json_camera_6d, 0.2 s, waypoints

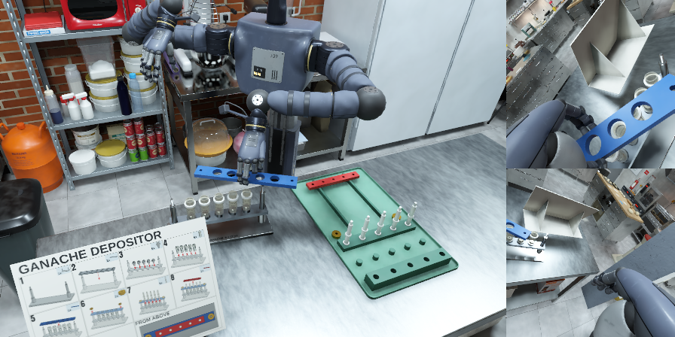R -299 -323 1262, -2 80 60, -40 55 -74, 96, tips 15 -12 123, 21 106 124, 4 106 125, -13 107 122, -28 104 102. L -22 21 1132, -2 79 61, 19 -59 78, 38, tips 16 -20 124, 24 -73 126, 7 -73 125, -10 -43 56, -22 -42 51. Base. Camera 914, 2 -80 -60
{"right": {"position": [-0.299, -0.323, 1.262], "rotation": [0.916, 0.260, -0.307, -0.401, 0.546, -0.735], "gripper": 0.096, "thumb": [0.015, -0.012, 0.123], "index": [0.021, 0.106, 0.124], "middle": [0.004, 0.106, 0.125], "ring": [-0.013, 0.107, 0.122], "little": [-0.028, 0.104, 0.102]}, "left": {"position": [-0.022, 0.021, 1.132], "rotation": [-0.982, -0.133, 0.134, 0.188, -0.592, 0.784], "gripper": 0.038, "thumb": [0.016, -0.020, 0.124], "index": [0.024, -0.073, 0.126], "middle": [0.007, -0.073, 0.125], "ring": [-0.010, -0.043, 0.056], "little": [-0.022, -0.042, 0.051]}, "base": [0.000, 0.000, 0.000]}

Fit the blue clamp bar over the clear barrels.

{"right": {"position": [-0.299, -0.324, 1.262], "rotation": [0.916, 0.259, -0.307, -0.401, 0.546, -0.735], "gripper": 0.096, "thumb": [0.015, -0.012, 0.123], "index": [0.021, 0.106, 0.124], "middle": [0.004, 0.106, 0.125], "ring": [-0.013, 0.107, 0.122], "little": [-0.028, 0.104, 0.102]}, "left": {"position": [-0.052, 0.026, 1.124], "rotation": [-0.999, -0.039, 0.010, 0.032, -0.606, 0.795], "gripper": 0.023, "thumb": [0.019, -0.049, 0.115], "index": [0.023, -0.058, 0.121], "middle": [0.006, -0.058, 0.120], "ring": [-0.010, -0.043, 0.056], "little": [-0.021, -0.041, 0.052]}, "base": [0.000, 0.000, 0.000]}
